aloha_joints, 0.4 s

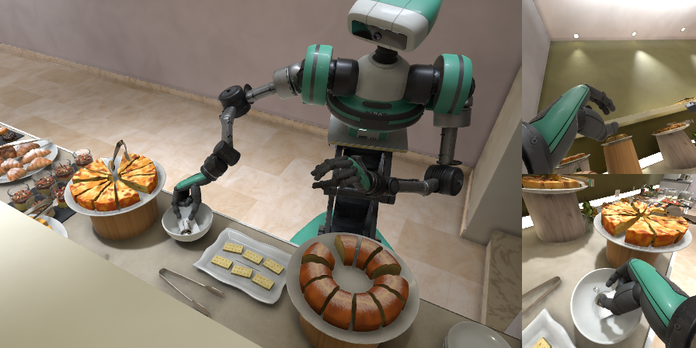R joints 4 66 0 109 20 -76 121, 519 -518 78, 53 2 -85, 4 -100 0, 10, tips 15 29 124, 15 65 125, 6 42 73, -10 40 66, -22 40 58. L joints 32 9 -41 104 -6 6 41, 526 -145 281, 54 -83 -14, -21 2 -98, 21, tips 15 -29 125, 24 -64 126, 7 -65 125, -10 -40 66, -21 -39 59. Torso joints 204. Camera 1218 -126 809, -78 -18 -60, -23 97 0
[0.559, 0.155, -0.721, 1.815, -0.113, 0.099, 0.721, 0.22, 0.015, -0.029, 0.125, 0.024, -0.064, 0.126, 0.007, -0.065, 0.125, -0.010, -0.040, 0.066, -0.021, -0.039, 0.059, 0.074, 1.158, -0.008, 1.895, 0.349, -1.330, 2.117, 0.10, 0.015, 0.029, 0.124, 0.015, 0.065, 0.125, 0.006, 0.042, 0.073, -0.010, 0.040, 0.066, -0.022, 0.040, 0.058, 0.204]

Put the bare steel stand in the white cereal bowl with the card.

[0.559, 0.155, -0.721, 1.815, -0.113, 0.099, 0.721, 0.22, 0.015, -0.028, 0.125, 0.023, -0.065, 0.126, 0.007, -0.064, 0.125, -0.010, -0.040, 0.066, -0.022, -0.039, 0.060, 0.081, 1.173, 0.017, 1.921, 0.376, -1.367, 2.104, 0.10, 0.016, 0.030, 0.124, 0.015, 0.064, 0.125, 0.006, 0.043, 0.074, -0.010, 0.041, 0.066, -0.021, 0.039, 0.059, 0.204]
